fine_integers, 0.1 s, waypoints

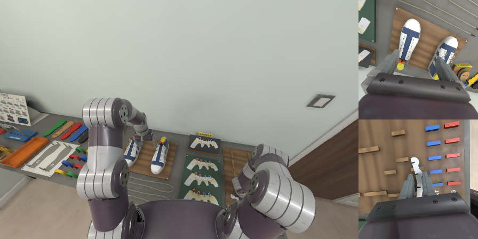R 224 -393 34, -6 -42 -91, -99 13 0, 23. L 455 214 251, 0 0 -100, 0 100 0, 94. Base. Camera 24 1 885, 72 2 -69, 2 -100 0
22445,-39256,3383,18430,-20878,4014,2306,45460,21405,25073,-4,-31400,2,9400,0,0,0

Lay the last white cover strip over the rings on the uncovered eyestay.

22503,-39336,2256,18384,-21004,4019,2306,45495,21433,25053,-4,-31408,6,9400,6,9,4
